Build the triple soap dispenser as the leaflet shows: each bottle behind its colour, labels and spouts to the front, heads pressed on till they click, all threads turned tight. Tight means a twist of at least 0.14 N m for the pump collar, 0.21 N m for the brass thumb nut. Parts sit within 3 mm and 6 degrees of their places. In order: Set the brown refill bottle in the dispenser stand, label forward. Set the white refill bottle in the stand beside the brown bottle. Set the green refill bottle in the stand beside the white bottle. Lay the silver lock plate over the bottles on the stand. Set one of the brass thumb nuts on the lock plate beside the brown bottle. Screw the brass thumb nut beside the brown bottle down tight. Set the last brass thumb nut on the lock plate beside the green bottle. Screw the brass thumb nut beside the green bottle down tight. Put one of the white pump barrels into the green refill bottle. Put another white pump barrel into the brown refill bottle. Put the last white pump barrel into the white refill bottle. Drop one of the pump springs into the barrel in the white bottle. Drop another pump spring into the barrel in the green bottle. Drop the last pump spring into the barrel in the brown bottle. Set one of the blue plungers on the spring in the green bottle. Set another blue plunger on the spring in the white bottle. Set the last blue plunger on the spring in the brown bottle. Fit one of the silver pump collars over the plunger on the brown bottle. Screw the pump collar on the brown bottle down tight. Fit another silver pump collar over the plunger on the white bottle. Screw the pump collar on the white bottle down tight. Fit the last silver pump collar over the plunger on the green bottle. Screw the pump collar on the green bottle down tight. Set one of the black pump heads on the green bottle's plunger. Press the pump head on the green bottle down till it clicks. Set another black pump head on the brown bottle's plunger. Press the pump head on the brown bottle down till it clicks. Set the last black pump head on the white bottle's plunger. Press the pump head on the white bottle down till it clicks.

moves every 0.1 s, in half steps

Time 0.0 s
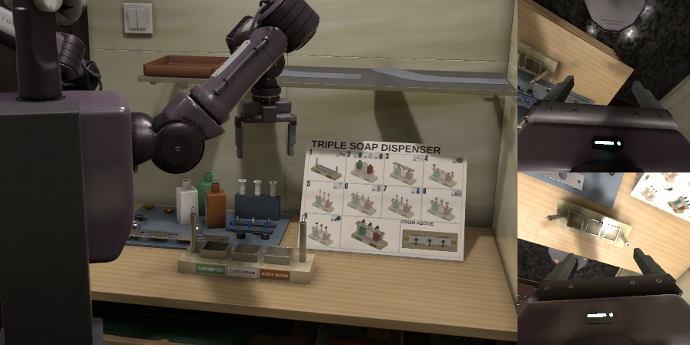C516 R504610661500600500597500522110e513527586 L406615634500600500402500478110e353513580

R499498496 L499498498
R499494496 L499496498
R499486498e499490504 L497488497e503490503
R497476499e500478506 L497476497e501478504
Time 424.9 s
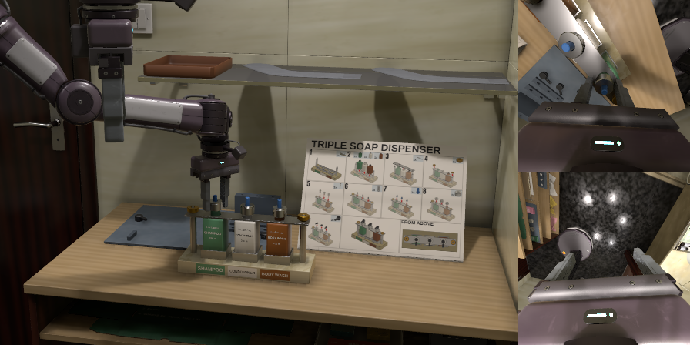C516 R458550464500600500516500401110e382467459 L475644665499600500428499431041e405573628

L497498499500400500500
L497498499500400500500
L498498501500400500500
L496498501500424500500
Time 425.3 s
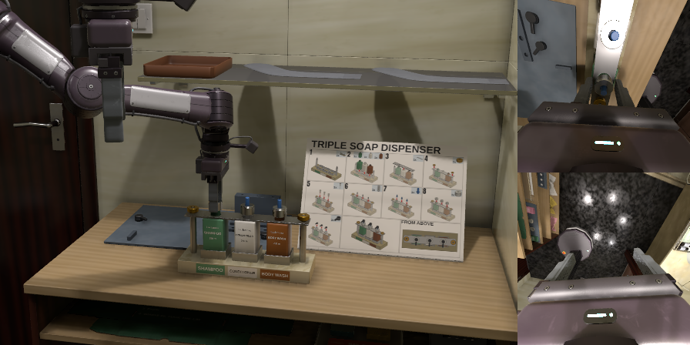C516 R458550464500600500516500401110e382467459 L475644665499600499495499400041e410567626

L496498501500466500500
L496498501500492500500
hold
L496498501500502500487
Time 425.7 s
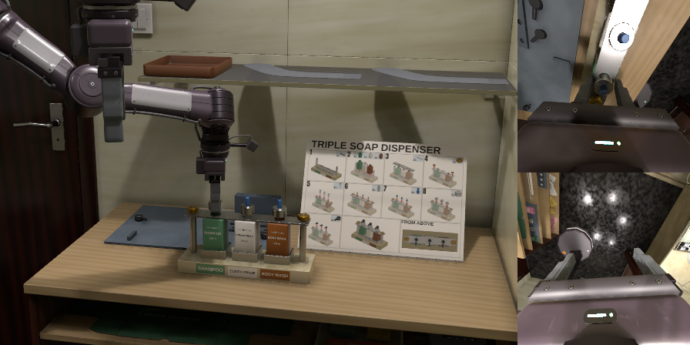C516 R458550464500600500516500401110e382467459 L475644665499600499503499400041e411566625

hold
hold
hold
hold
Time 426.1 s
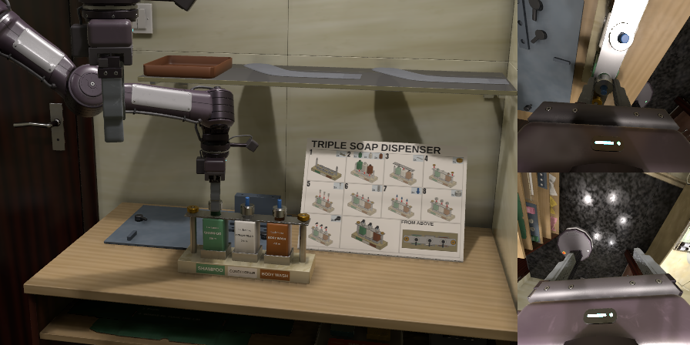C516 R458550464500600500516500401110e382467459 L475644665499600499503499400032e411566625

L496498501
hold
L496498501500500500495
L496498501500522500500
L496498501500564500500e488514509
L496498501500592500500
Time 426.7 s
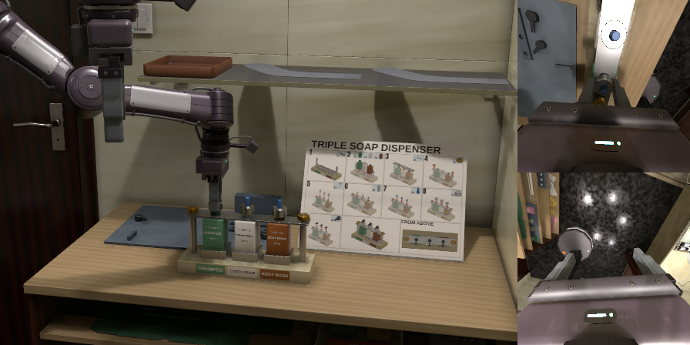C516 R458550464500600500516500401110e382467459 L475644665499600499480499402032e409568626

L496498501499600498500
L497498503499602498500
L497498503500602500500
L497498503500600500500
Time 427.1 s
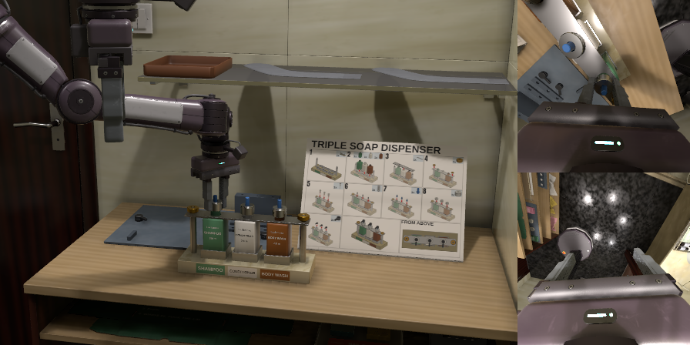C516 R458550464500600500516500401110e382467459 L475644665499600500416499445032e404573628

L497498503500600500500
L497498503500600500500
L497498503500600500500
L497498503500600500500
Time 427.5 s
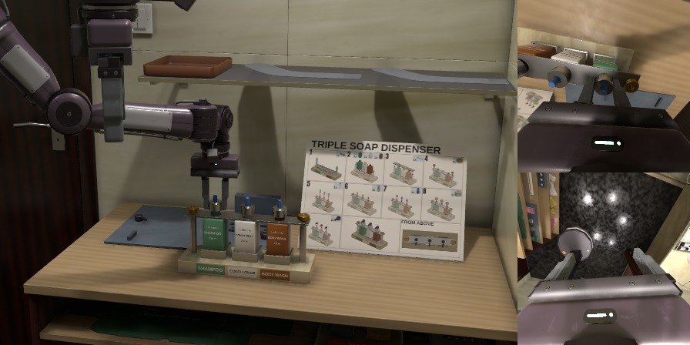C516 R458550464500600500516500401110e382467459 L475644665499600501402499519032e398578631

L497498503500602500500
L497498503500600500500
L497498503500600500500
L497498503500600500500
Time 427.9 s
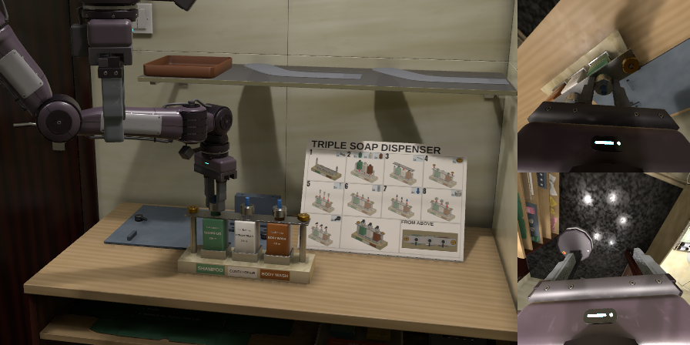C516 R458550464500600500516500401110e383467459 L475644665500600501445499583032e392582633

L497498503500600500500
L497498503500600500500
L497498503500600500500
L497498503500600500500
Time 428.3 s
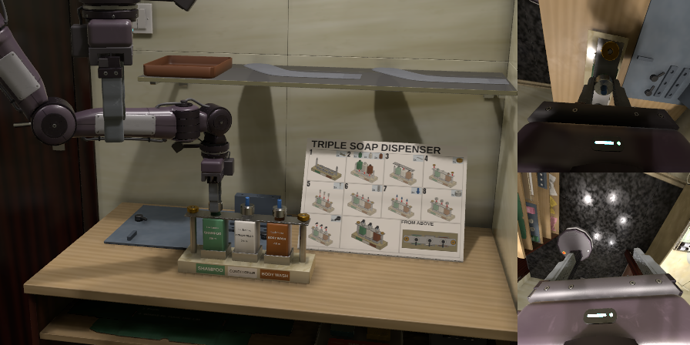C516 R458550464500600500516500401110e383467459 L475644665501600501520499598032e389584635

L499498503500600500500
L498498501500600500500
L498498501499600498500
L496498501499600498500
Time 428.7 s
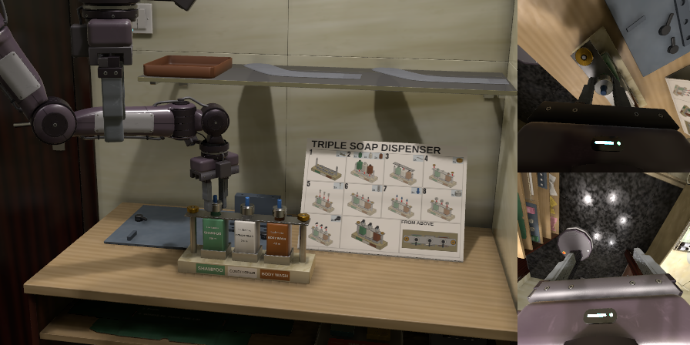C516 R458550464500600500516500401110e383467459 L475644665501600500583499556032e388584637

L496498501500600500500
L496498501500600500500
L496498501500600500500
L496498501500600500500
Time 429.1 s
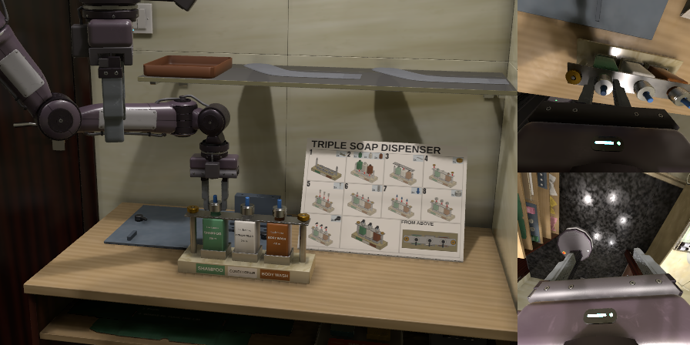C516 R458550464500600500516500401110e382467459 L475644665501600499598499481032e390582640

L496498501500600500500
L496498501500576500500
L496498501500536500500
hold
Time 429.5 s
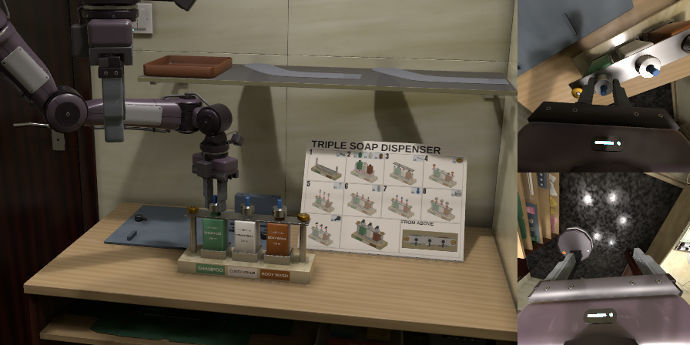C516 R458550464500600500516500401110e382467459 L475644665500600499574499433032e392579644

hold
L496498501500498500510
L496498501500498500509
hold
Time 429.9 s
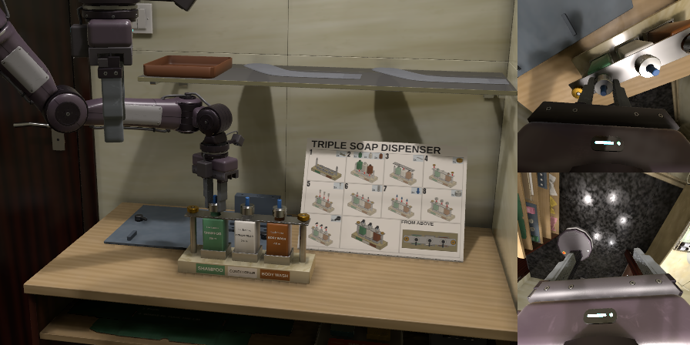C516 R458550464500600500516500401110e382467459 L475644665500600499574499433032e392579644

hold
hold
hold
L498498501500494500500
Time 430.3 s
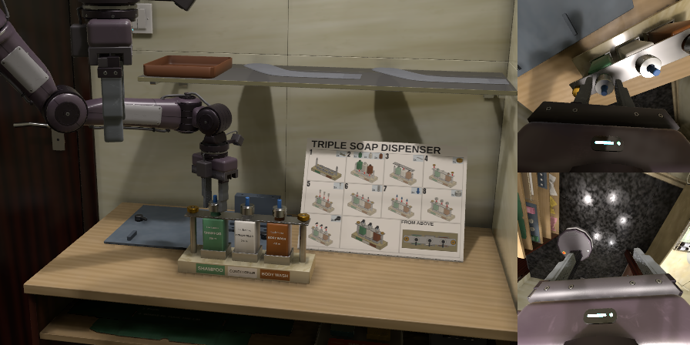C516 R458550464500600500516500401110e383467459 L475644665500600499575499434041e392579644

L498498501500456500500
L498498501500416500500
L497500499500400500500
L497498499500396500500
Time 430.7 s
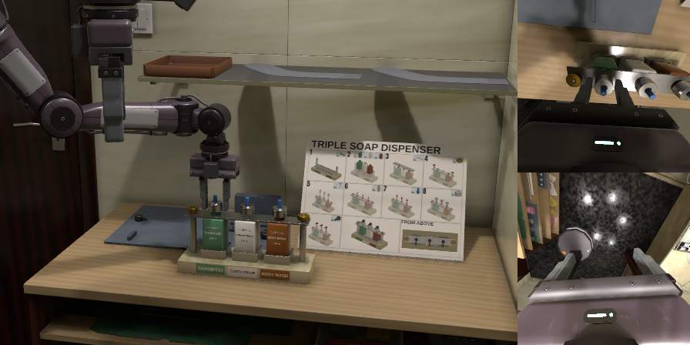C516 R458550464500600500516500401110e383467460 L475644665500600499600500490041e390582641

L498498501500396500500
L498498501500398500500
L496500501502398499500
L497500503502398499500
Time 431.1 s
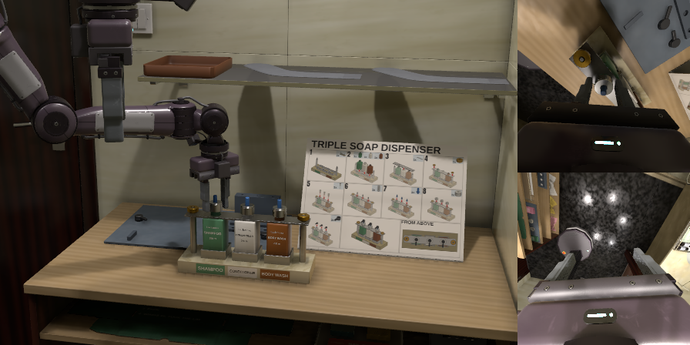C516 R458550464500600500516500401110e383467460 L475644665501600500576499565041e388584637

L499498503500398500500
L498498501500398500500
L496498501500396500500
L496500501500396500500
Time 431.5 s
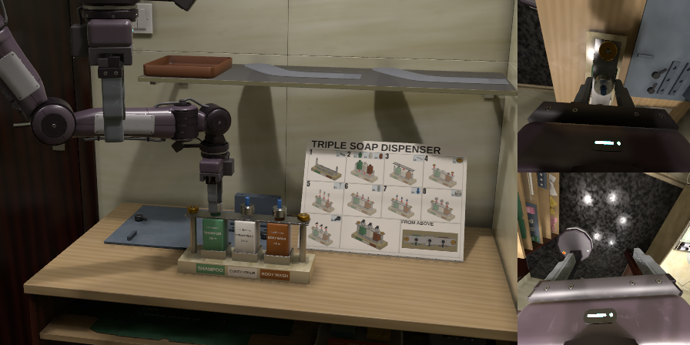C516 R458550464500600500516500401110e383467460 L475644665501600500506500600041e388584635

L498500501500398500500
L496500501500398500500e524486491
L497498503500398500500
L499498503502398499500
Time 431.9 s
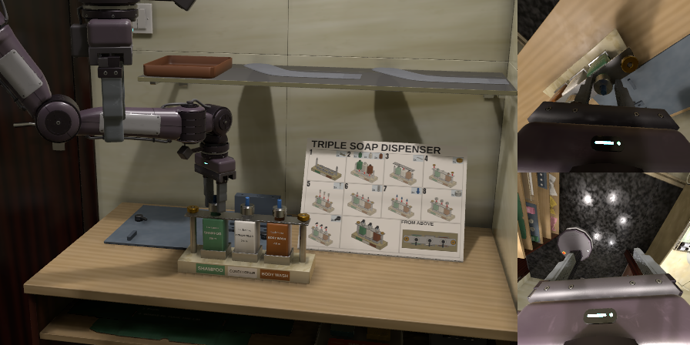C516 R458550464500600500516500401110e383467459 L475644665500600501433500574041e392582633

L498498501501398502500
L496498501500396500500
L496498501500396500500
L496498501500398500500
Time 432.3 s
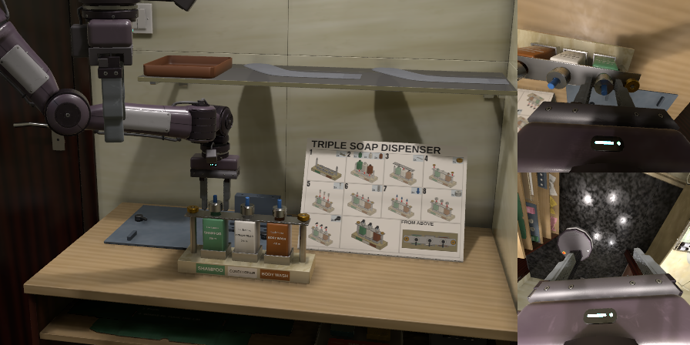C516 R458550464500600500516500401110e383467459 L475644665499600500400499503041e398578631

L496498501500398500500
L496498501500398500500
L497498499500398500500
L496498501500398500500
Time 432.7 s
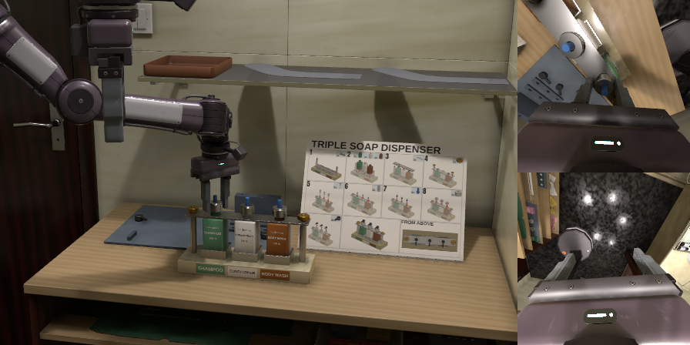C516 R458550464500600500516500401110e383467459 L475644665499600500429499430041e405572628

L496498501500398500500
L496498501500398500500
L497498499500398500500
L498498501500404500500
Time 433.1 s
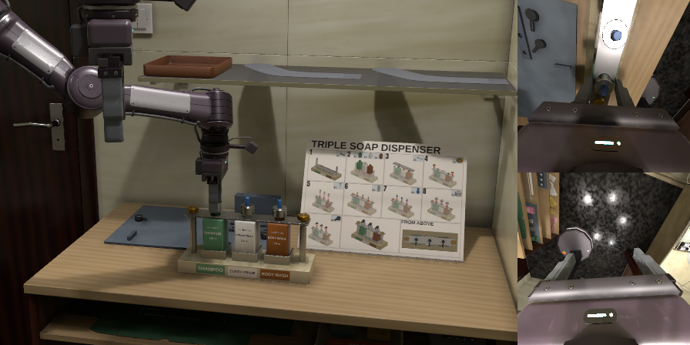C516 R458550464500600500516500401110e382467459 L475644665500600499490499400041e410567625

L496498501500442500500
L496498501500482500500
hold
L497498503500500500485
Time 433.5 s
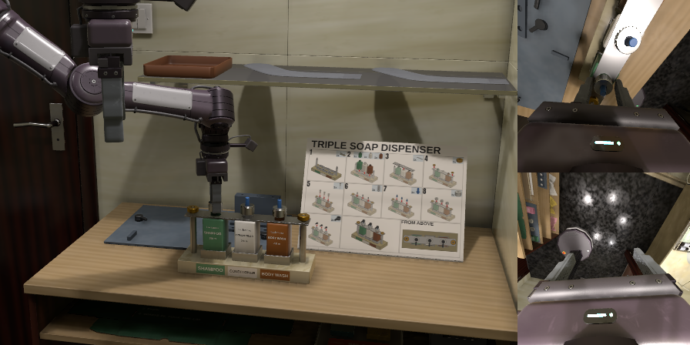C516 R458550464500600500516500401110e382467459 L475644665500600499516499401041e411565625

hold
hold
L496498501
hold
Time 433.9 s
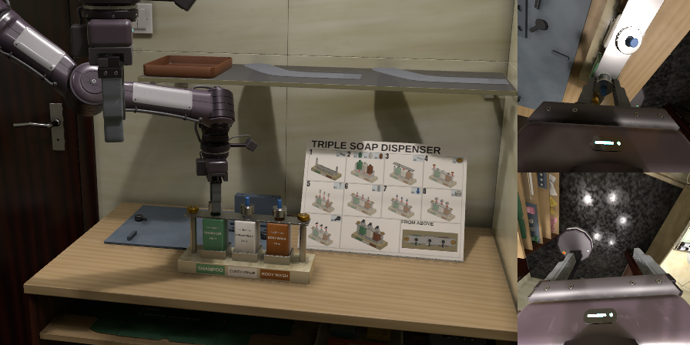C516 R458550464500600500516500401110e382467459 L475644665500600499517499401032e411565625

hold
L496498501500508500500
L496498501500546500493
L496498501500586500504e489516510
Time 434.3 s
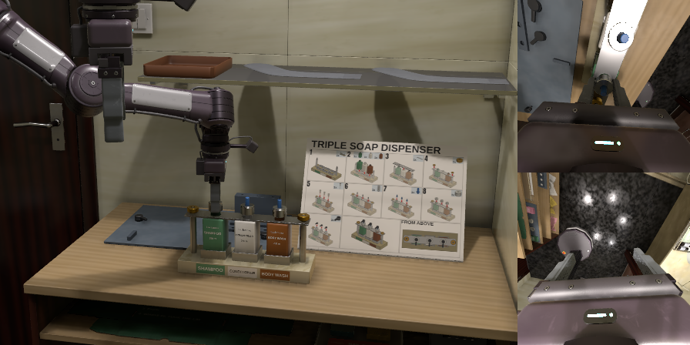C516 R458550464500600500516500401110e382467459 L475644665499600499492499400032e411566625

L496498501500602500500
L496498501500604500500
L497498503500606500500
L497498503500606500500
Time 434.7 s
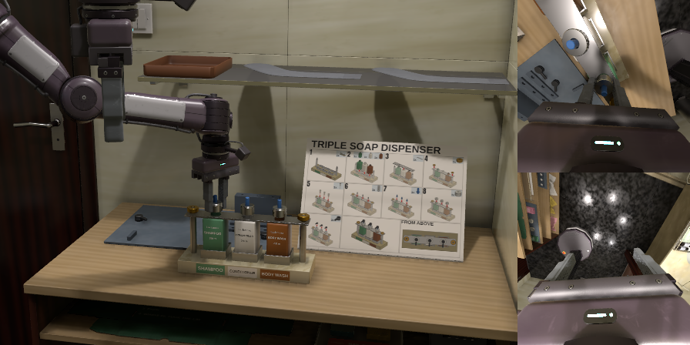C516 R458550464500600500516500401110e382467460 L475644665499600500422499437032e407571627

L497498503500604500500e471526515
L497498503500604500500
L497498503500606500500
L497498503500606500500
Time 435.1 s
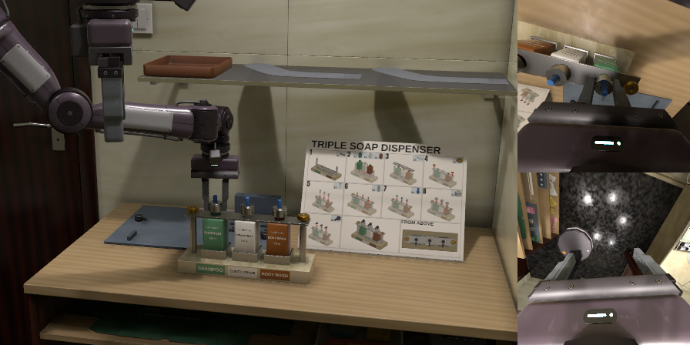C516 R458550464500600500516500401110e382467459 L475644665499600501401499514032e399577630

L497498503500604500500
L497498503500604500500
L497498503500606500500
L497498503500606500500
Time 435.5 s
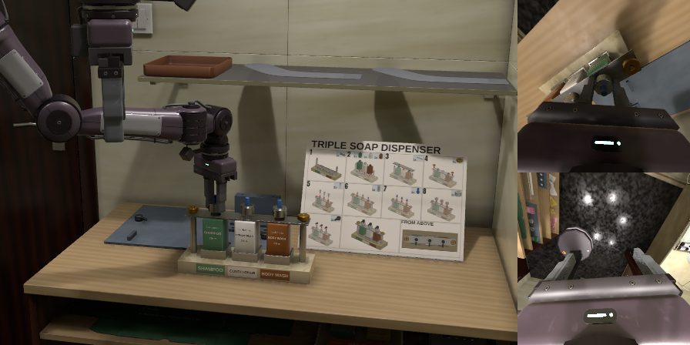C516 R458550464500600500516500401110e383467459 L475644665500600501443499582032e393582633

L497498503500604500500
L497498503500604500500
L499498503500604500500
L499498503500604500500
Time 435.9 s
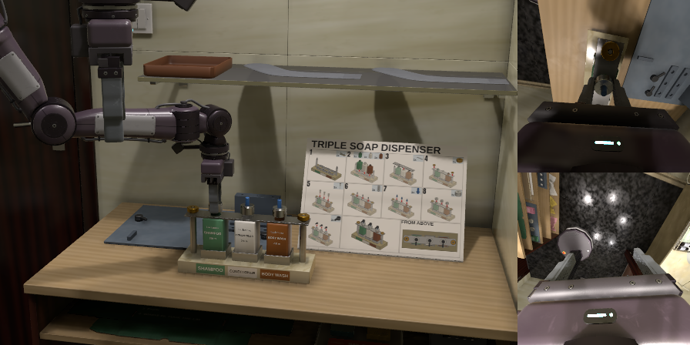C516 R458550464500600500516500401110e383467459 L475645665501600501520499598032e389584634

L499498503500604500500
L498498501500604500500
L498498501500604500500
L496498501499606498500
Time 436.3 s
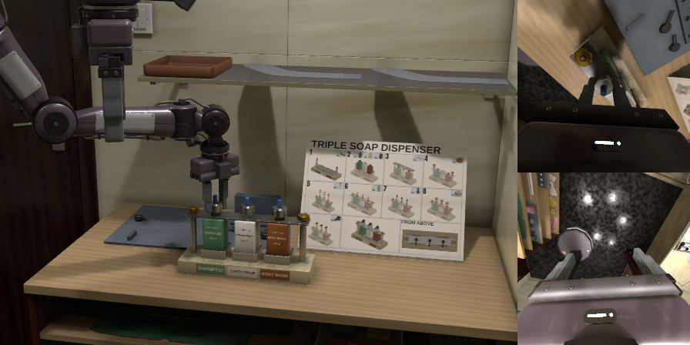C516 R458550464500600500516500401110e383467459 L475645665500600500585500553032e388584637

L496498501499606498500
L498498501500600500500
L496498501499562498500
L496498501499520498500
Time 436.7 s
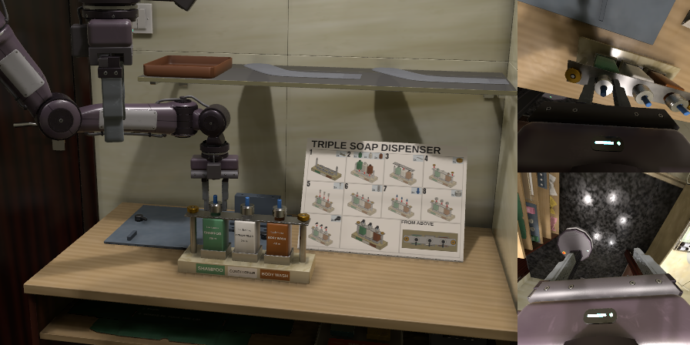C516 R458550464500600500516500401110e382467459 L475645665501600499600499499032e390582640

hold
hold
L496498499500514500500
L496498499500526500500
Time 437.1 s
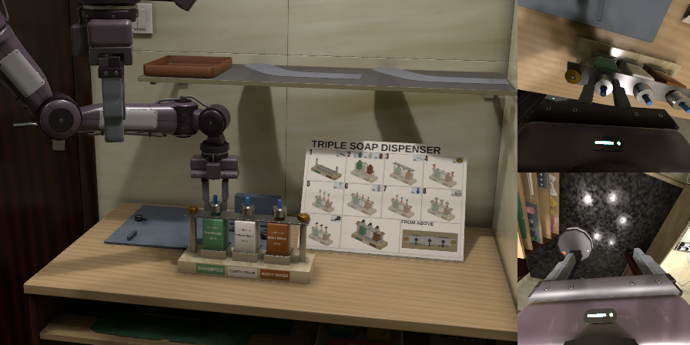C516 R458550464500600500516500401110e382467459 L475645665500600499600499493032e390582640

L496498501500522500500
hold
hold
L496498499500502500510
L496498499500502500509
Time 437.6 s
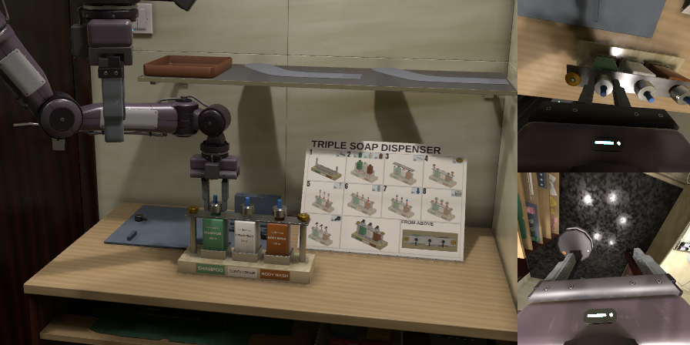C516 R458550464500600500516500401110e382467459 L475645665500600499599500487032e390582640

hold
hold
L498498501499492498500
L499500503499456498500
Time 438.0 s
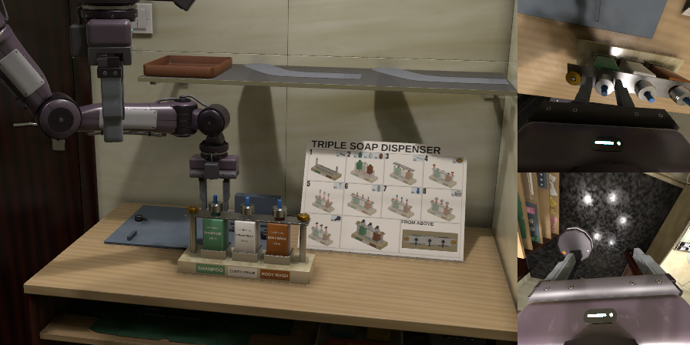C516 R458550464500600500516500401110e382467459 L475644665501600499600499493041e390582640

L499500503500424500500
L498500501500444500500
L497498499500480500500
hold
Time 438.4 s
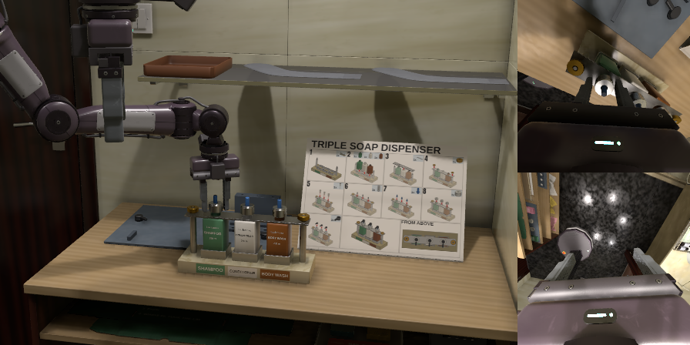C516 R458550464500600500516500401110e383467460 L475645665501600499596499526041e389583638

hold
L497476503
L497456503
L496452501
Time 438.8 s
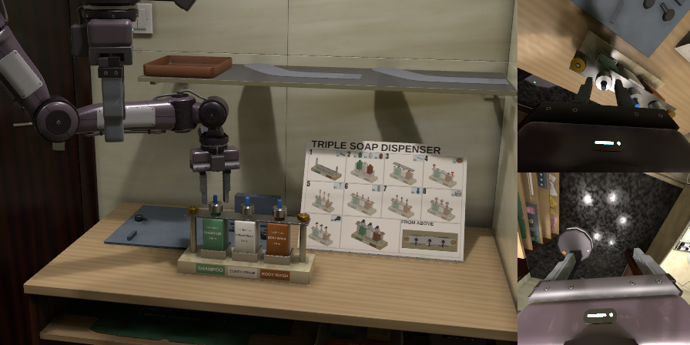C516 R458550464500600500516500401110e383467460 L475639665501600499597499526041e389583637

L495456504
L487464516500498500500
L474478533500494500500
L458496554501490502500
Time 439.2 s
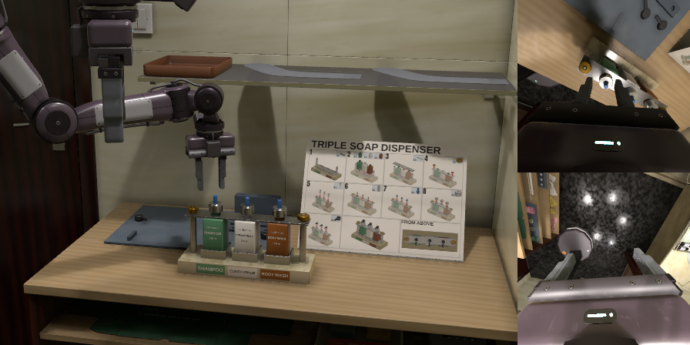C516 R458550464500600500516500401110e383467460 L471632670501600500596499529041e388584636

L447510571501486502500
L442522579500484500500
L438528580500484500500
L438528580501484502500
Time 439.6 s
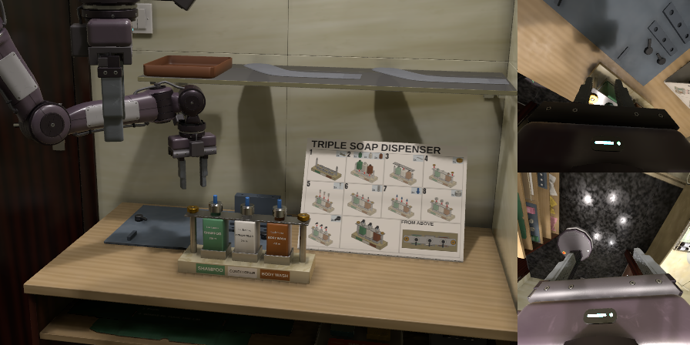C516 R458550464500600500516500401110e383467460 L458637687500600500591500541041e382586640

L439530578501484502500
L440530580500484500500
L440530580500484500500
L439528578501484502500
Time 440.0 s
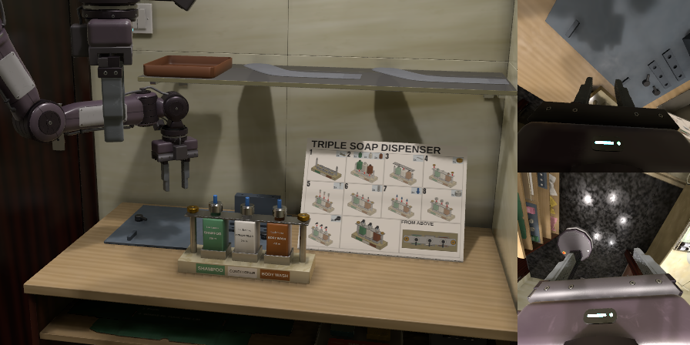C516 R458550464500600500516500401110e383467460 L445644705499600500586501552041e377586647

L437526578503484501500e481494530
L437520578502484499500e483494530
L436514581502484499500
L438508580499484498500
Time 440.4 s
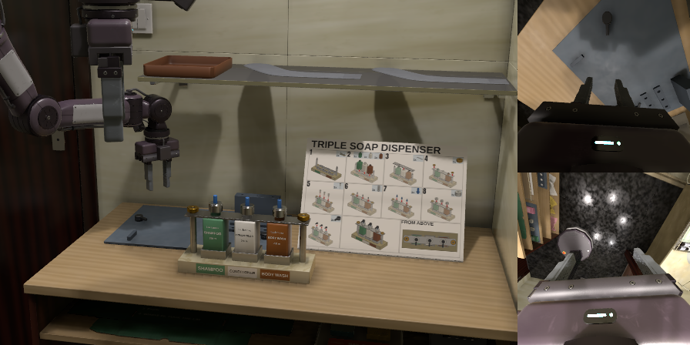C516 R458550464500600500516500401110e383467460 L431649723499600500578500562041e373585654

L437504578499484498500
L438502576501484497500
L442502568502486499500
L455500553502490499500
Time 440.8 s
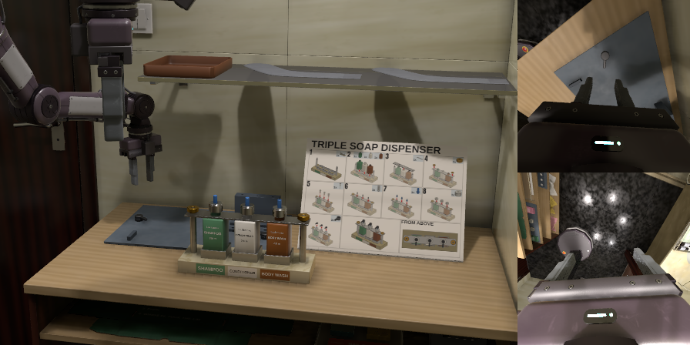C516 R458550465500600500516500401110e383467460 L418650739501600500571500571041e371580663

L469498537500492500500
L483498519
hold
L499498496502500499500
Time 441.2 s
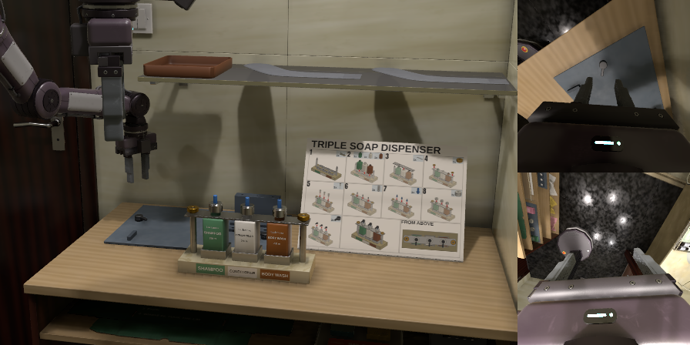C516 R458550465500600500516500401110e383467460 L415650743501600500569500572041e370577667

hold
hold
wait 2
L499498498
hold
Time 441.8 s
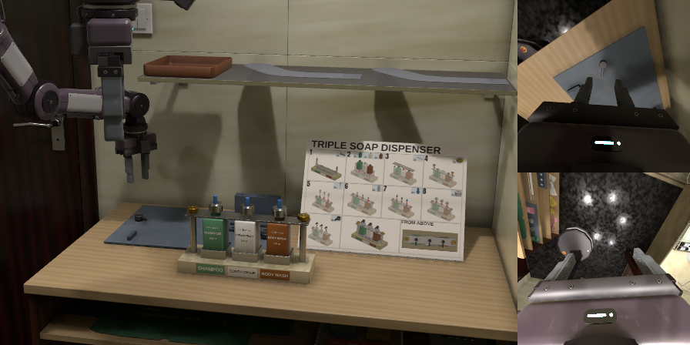C516 R458550465500600500516500401110e383467460 L415650743501600500569499572041e370578667

hold
L499498498
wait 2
R497502499 L497502499
R497514499e504516501 L497514499e504514501
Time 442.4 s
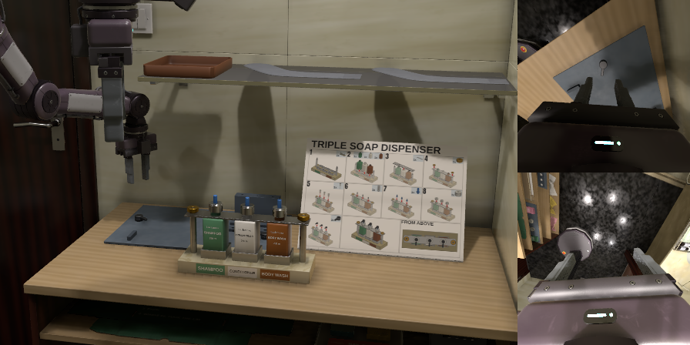C516 R458551464500600500516500401110e383467460 L415651743501600500569499572041e370578667

R497532499e504532501 L499528498e504532501
R497544499e504542501 L499542498e503538501
R497548499e506544498 L499546498e504536505
R497546499e504542499 L497544499e503536503
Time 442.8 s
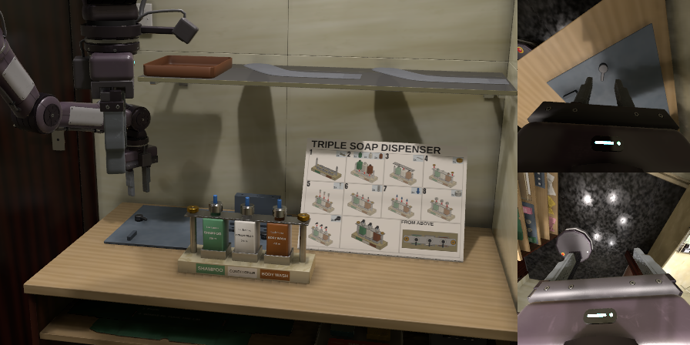C516 R458561465500600500516500401110e383476459 L416661742501600500569499572041e370586667

R497540499e504540501 L497540499e503536503
R495534498e503536503 L497534499e503536501
R496534499e503536503 L497532499e503536501
R497536499e505536502 L497534499e503536501
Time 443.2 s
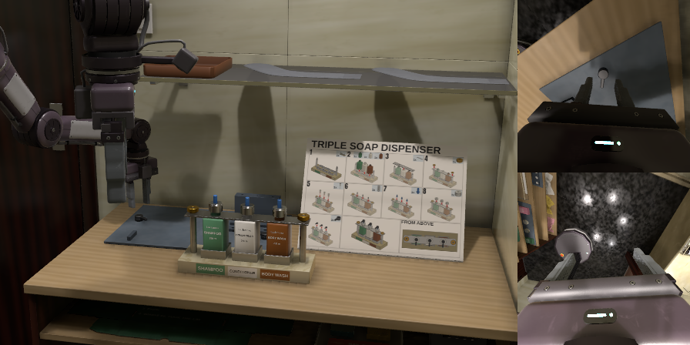C516 R458569465500600500516500401110e383485459 L415669742501600500569499572041e370594667

R497530499e504534505 L497530499e503536501
R497514499e503524508 L499514498e502530499
Re502508506
hold
